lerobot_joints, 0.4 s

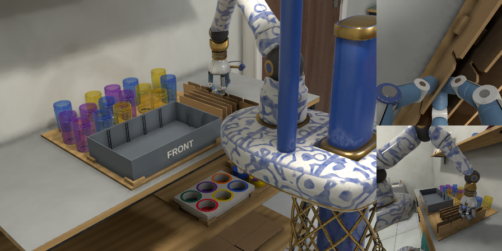R joints 21 49 -7 90 8 42 -121, 524 -225 73, 0 0 -100, 1 100 0, 2, tips 0 -11 147, 7 5 146, -6 4 147. Torso joints 588. Base. Camera -712 1104 803, 66 -61 -43, -70 -72 -5
{"j1.pos": 21.0, "j2.pos": 48.8, "j3.pos": -7.1, "j4.pos": 90.4, "j5.pos": 8.1, "j6.pos": 41.6, "j7.pos": -121.4, "grip.pos": 1, "thumb_x.pos": 0.0, "thumb_y.pos": -11.0, "thumb_z.pos": 146.5, "index_x.pos": 7.2, "index_y.pos": 4.5, "index_z.pos": 146.4, "middle_x.pos": -6.2, "middle_y.pos": 4.2, "middle_z.pos": 146.6, "t1.pos": 588.3, "forward.pos": 0.0, "left.pos": 0.0, "turn_left.pos": 0.0}

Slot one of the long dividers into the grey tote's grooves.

{"j1.pos": 20.8, "j2.pos": 45.9, "j3.pos": -7.2, "j4.pos": 90.8, "j5.pos": 7.6, "j6.pos": 44.0, "j7.pos": -120.9, "grip.pos": 13, "thumb_x.pos": 0.0, "thumb_y.pos": 11.0, "thumb_z.pos": 133.6, "index_x.pos": -17.7, "index_y.pos": -11.5, "index_z.pos": 126.5, "middle_x.pos": 16.9, "middle_y.pos": -10.8, "middle_z.pos": 126.3, "t1.pos": 588.4, "forward.pos": 0.0, "left.pos": 0.1, "turn_left.pos": 0.0}
